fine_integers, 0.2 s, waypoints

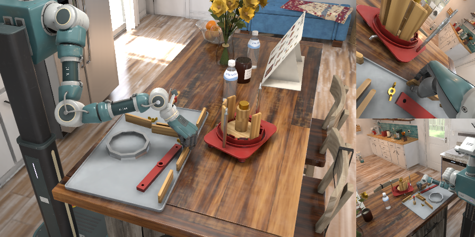R 11 -641 39, 1 0 -100, 0 -100 0, 0, tips 15 36 125, 16 57 126, 7 43 72, -10 40 64, -22 39 58. Base. Camera -1012 -1026 904, 77 32 -56, 37 -93 -2
1123,-64118,3933,-31405,38,-92,0,1523,3588,12465,1614,5747,12593,650,4334,7158,-993,4043,6367,-2166,3901,5757,0,0,0

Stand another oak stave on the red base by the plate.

1120,-64105,6380,-31408,26,-96,0,1592,4052,12372,1687,5319,12486,675,4321,7104,-997,4049,6367,-2141,3900,5737,-1,-4,5
